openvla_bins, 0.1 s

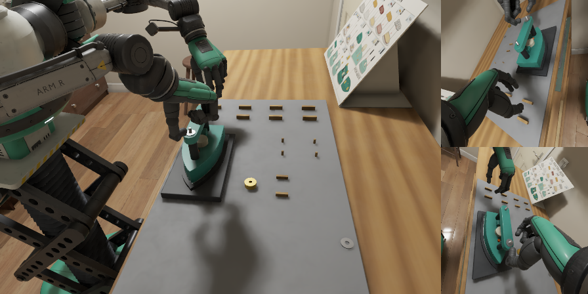R -52 -31 566, 10 78 62, 64 -53 56, 17, tips 17 24 106, 17 70 108, 6 44 74, -9 40 65, -21 39 60. L -34 -146 783, 9 80 60, -54 -47 70, 37, tips 15 -21 125, 23 -73 125, 6 -73 125, -10 -40 66, -22 -39 59. Base. Camera 442, -9 -80 -60

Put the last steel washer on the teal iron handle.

141 132 119 129 139 136 47 128 128 128 128 128 128 128 128 128 128 128 128 128 128 128 128 128 128 128 128 128 99 128 128 128 128 128 128 128 128 128 128 128 128 128 128 128 128 128 128
